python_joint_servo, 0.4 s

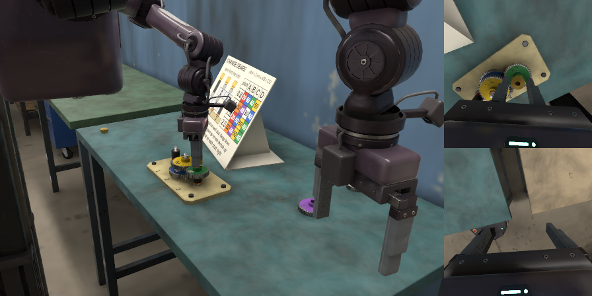R joints 9 112 -26 121 -65 10 117, 331 -438 1090, 0 0 -100, 0 -100 0, 110. L joints 71 45 -101 118 -74 -23 132, 339 148 947, 0 0 -100, -48 -88 0, 35. Torso joints 881. Base. Camera 32 -748 1362, 36 85 -38, 92 -39 0
right.servo_j([0.158, 1.951, -0.449, 2.120, -1.140, 0.181, 2.044])
right.gripper.move(0.110)
left.servo_j([1.245, 0.781, -1.765, 2.052, -1.291, -0.404, 2.306])
left.gripper.move(0.035)
torso.move(0.881)
base.move(0.000, 0.000, 0.000)

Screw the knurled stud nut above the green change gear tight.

left.servo_j([1.200, 0.789, -1.715, 2.048, -1.313, -0.422, 2.687])
left.gripper.move(0.000)
